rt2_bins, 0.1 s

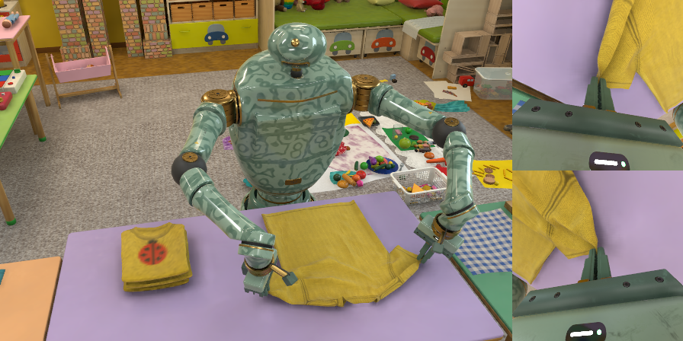R 628 -222 772, -21 14 -97, 79 -56 -26, 3. L 614 236 767, -22 -15 -97, -80 -53 26, 3. Base. Camera 1423 -425 1683, -81 19 -55, 23 97 -1

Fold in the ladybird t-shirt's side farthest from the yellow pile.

0 127 128 126 128 128 128 255 128 128 128 128 128 128 255 128 128 128
